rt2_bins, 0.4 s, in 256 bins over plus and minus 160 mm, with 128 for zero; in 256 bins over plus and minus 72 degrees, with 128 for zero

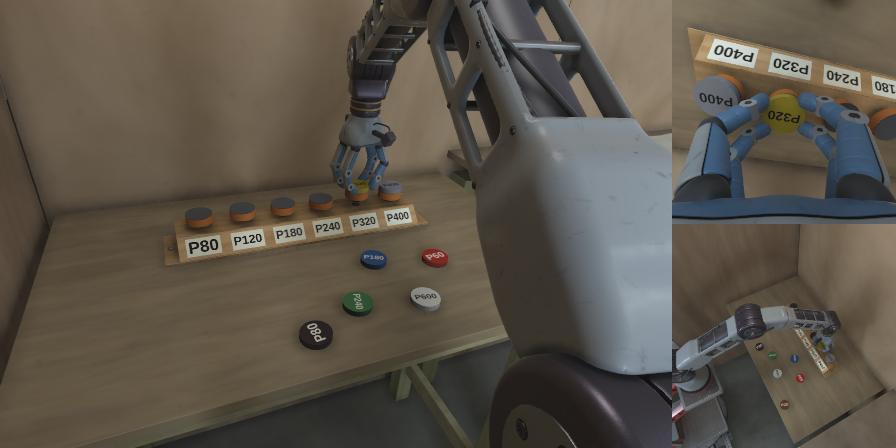R 959 -167 90, 0 0 -100, -23 97 0, 30, tips 19 -23 145, 18 23 145, -18 23 145, -18 -23 145. Camera 223 207 465, 79 -35 -50, -38 -92 6

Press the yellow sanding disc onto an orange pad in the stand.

0 128 128 119 128 128 128 195 129 111 134 127 152 138 127 151 137 127 103 139
